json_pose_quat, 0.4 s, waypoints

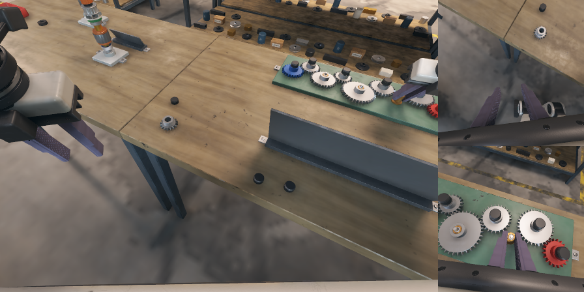R 648 -576 862, 47 -17 -87, -32 -95 1, 17. L 369 250 983, 18 3 -98, 17 -98 0, 48. Base. Camera 143 -1 1302, 59 -1 -81, -1 -100 0
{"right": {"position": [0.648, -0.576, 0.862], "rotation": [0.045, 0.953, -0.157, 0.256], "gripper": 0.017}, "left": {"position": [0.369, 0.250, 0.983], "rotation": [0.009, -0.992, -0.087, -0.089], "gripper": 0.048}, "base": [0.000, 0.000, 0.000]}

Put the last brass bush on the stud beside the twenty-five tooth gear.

{"right": {"position": [0.647, -0.576, 0.862], "gripper": 0.030}}
